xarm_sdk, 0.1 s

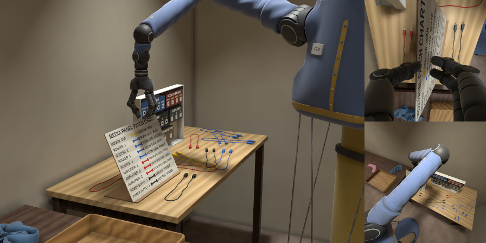R 580 -680 1125, 0 1 -100, -60 80 0, 19, tips 0 -20 173, 15 21 175, -15 22 175. Base. Camera 1360 1162 1573, -46 -86 -23, -88 47 0
arm.set_servo_cartesian([580.3, -679.7, 1125.4, 179.8, 0.4, -143.5])
arm.set_gripper_position(104)
arm.move_thumb(0.0, -19.7, 172.5)
arm.move_index(15.2, 21.1, 175.5)
arm.move_middle(-15.2, 21.8, 175.4)
base.move(0.0, 0.0, 0.0)

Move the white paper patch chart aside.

arm.set_servo_cartesian([561.2, -687.1, 1122.2, 179.9, -0.1, -144.0])
arm.set_gripper_position(225)
arm.move_thumb(0.0, -32.0, 176.9)
arm.move_index(15.2, 30.9, 178.7)
arm.move_middle(-15.2, 30.8, 178.6)
